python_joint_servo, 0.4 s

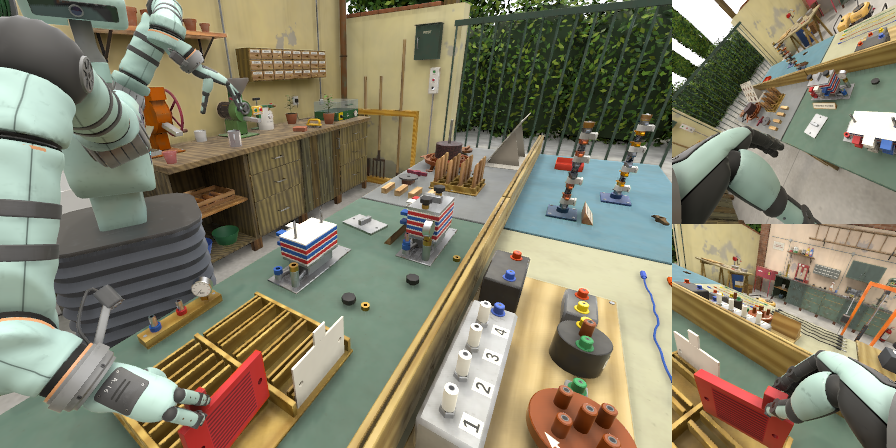R joints 20 119 -123 93 68 66 58, 67 -692 165, 41 25 -88, 54 -84 1, 6, tips 13 30 106, 21 48 107, 4 49 107. L joints 145 38 -86 120 -104 96 -97, 283 -48 452, -1 2 -100, -100 -3 1, 81, tips 13 10 103, 18 -89 104, 3 -90 105. Torso joints 318. Base. Camera 106 -1010 537, 43 79 -44, 87 -49 -3
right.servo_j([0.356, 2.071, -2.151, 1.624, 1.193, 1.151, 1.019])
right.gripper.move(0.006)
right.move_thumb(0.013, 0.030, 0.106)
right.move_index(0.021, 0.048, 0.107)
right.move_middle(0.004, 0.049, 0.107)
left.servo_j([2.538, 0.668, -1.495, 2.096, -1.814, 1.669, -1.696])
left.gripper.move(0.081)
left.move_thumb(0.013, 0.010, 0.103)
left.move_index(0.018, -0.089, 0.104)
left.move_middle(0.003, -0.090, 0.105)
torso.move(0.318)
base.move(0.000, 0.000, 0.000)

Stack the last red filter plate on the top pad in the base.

right.servo_j([0.412, 2.348, -1.930, 1.846, 0.964, 0.880, 1.023])
right.gripper.move(0.001)
right.move_thumb(0.015, 0.061, 0.092)
right.move_index(0.017, 0.034, 0.101)
right.move_middle(0.004, 0.038, 0.103)
left.servo_j([2.541, 0.667, -1.494, 2.090, -1.812, 1.671, -1.700])
torso.move(0.316)
